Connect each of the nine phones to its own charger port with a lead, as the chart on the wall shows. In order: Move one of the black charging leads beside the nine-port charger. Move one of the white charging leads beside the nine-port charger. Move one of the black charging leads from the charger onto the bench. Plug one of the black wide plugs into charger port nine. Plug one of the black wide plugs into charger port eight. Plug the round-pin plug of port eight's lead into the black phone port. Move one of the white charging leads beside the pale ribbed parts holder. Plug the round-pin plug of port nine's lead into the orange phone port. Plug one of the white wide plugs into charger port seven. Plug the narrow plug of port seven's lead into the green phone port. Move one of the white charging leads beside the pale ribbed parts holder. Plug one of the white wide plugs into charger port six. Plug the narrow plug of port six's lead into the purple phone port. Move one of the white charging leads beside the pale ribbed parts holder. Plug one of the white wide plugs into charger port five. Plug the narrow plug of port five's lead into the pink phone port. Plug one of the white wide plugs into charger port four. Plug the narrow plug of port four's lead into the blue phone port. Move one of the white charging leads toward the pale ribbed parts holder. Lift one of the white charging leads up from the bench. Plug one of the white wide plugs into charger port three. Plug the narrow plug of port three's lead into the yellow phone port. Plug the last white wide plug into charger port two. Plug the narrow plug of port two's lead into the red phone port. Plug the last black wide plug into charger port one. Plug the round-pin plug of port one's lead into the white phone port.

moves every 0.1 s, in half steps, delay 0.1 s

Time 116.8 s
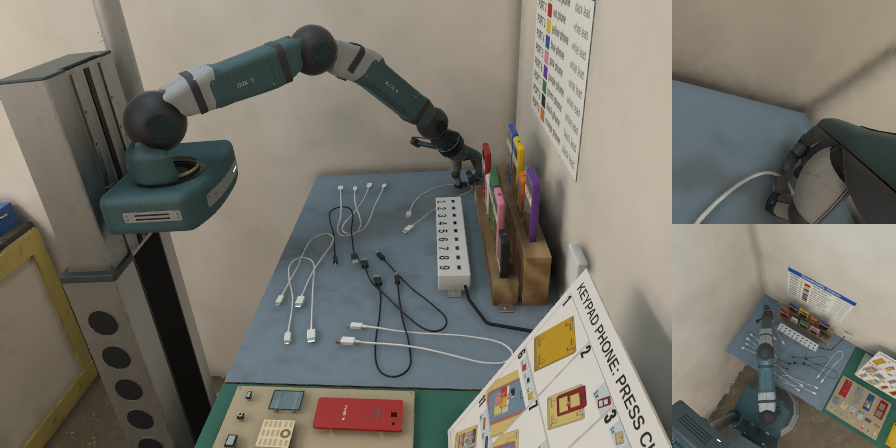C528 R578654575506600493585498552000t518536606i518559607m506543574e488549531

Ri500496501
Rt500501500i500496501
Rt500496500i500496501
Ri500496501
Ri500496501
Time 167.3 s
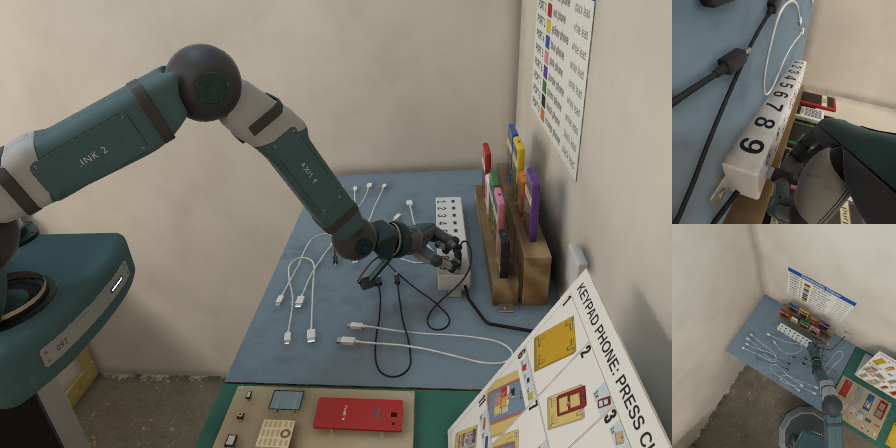C528 R549640465583551479530491595003t516534606i518559609m507545563e457538427

hold
hold
R499502497
R500492500
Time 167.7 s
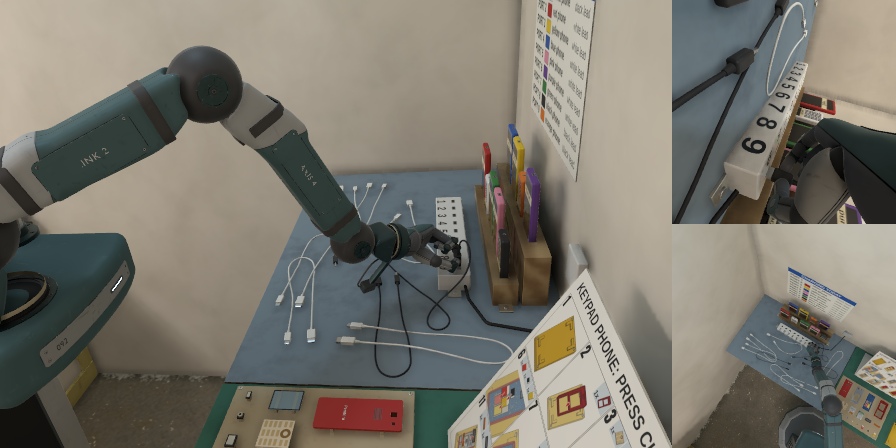C528 R549640465585549479528491596003t516534606i518559609m507545563e457539427

R500484500
R500478500
R500484500
R499494502500500500500
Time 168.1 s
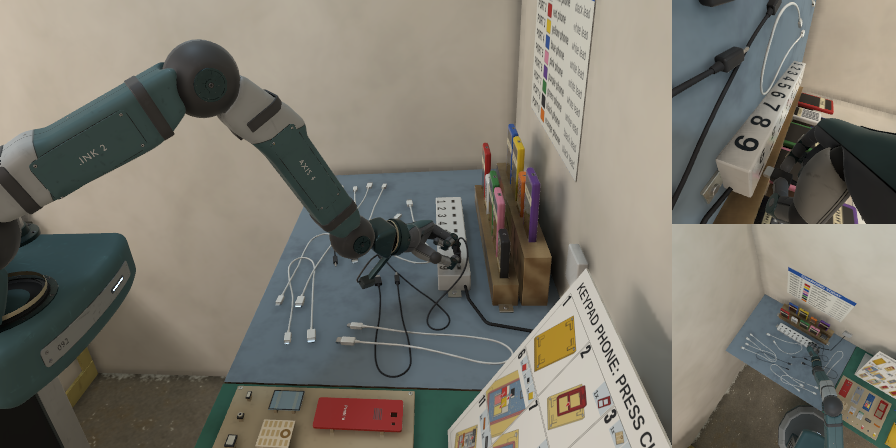C528 R549638465585549479528492596003t517533606i518559609m507545563e456536427

R500500500
R500500500
hold
hold
R499502502487494499500
